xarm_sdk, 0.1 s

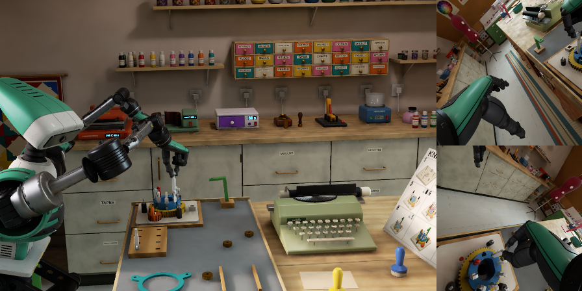R 508 169 160, 2 1 -100, 72 70 2, 0, tips 15 35 124, 16 55 126, 7 45 63, -10 43 55, -22 42 51. L 418 431 200, 0 -1 -100, -100 0 0, 96, tips 15 12 123, 21 -106 124, 4 -106 125, -13 -107 122, -28 -104 102. Base. Camera 527 -1713 701, 7 97 -23, 100 -8 -2
right.set_servo_cartesian([507.9, 169.4, 159.6, 178.9, 0.2, 134.2])
right.set_gripper_position(0)
right.move_thumb(15.1, 35.2, 124.1)
right.move_index(16.0, 55.3, 126.0)
right.move_middle(6.5, 44.7, 62.7)
right.move_ring(-10.0, 43.3, 55.5)
right.move_little(-22.0, 42.1, 50.5)
left.set_servo_cartesian([418.1, 430.9, 200.1, 179.9, -0.6, -90.0])
left.set_gripper_position(850)
left.move_thumb(15.1, 12.0, 123.1)
left.move_index(21.1, -105.7, 124.2)
left.move_middle(4.0, -106.2, 125.3)
left.move_ring(-12.5, -106.9, 121.6)
left.move_little(-28.1, -104.4, 102.2)
base.move(0.0, 0.0, 0.0)

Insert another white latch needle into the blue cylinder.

right.set_servo_cartesian([507.7, 169.9, 156.2, 176.6, 0.3, 134.8])
right.move_thumb(17.0, 50.1, 119.2)
right.move_index(18.4, 40.4, 120.5)
right.move_middle(6.5, 44.3, 63.3)
right.move_ring(-10.2, 43.6, 55.3)
right.move_little(-21.4, 41.6, 50.9)
left.set_servo_cartesian([418.1, 430.7, 200.2, 179.9, -0.5, -90.0])
base.move(0.0, 0.1, 0.0)
